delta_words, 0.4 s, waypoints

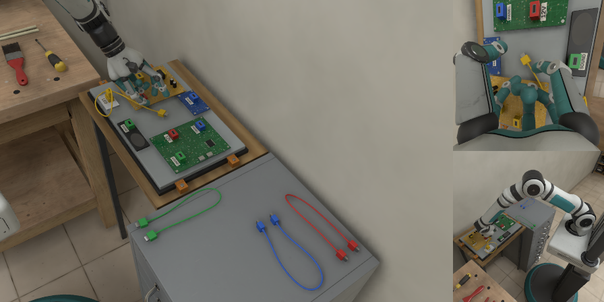R -173 772 886, 50 85 -18, -79 53 30, 55, tips 0 -66 147, 21 -7 147, -9 -15 108, 14 -19 85, -21 -7 147. Base. Camera 853, 5 74 67, 100 -6 0

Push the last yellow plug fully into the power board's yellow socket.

R right 2 down 5 near 2 ccw 1 open 2t500500500i500500500m497497489r499501508l500500500 B500500500
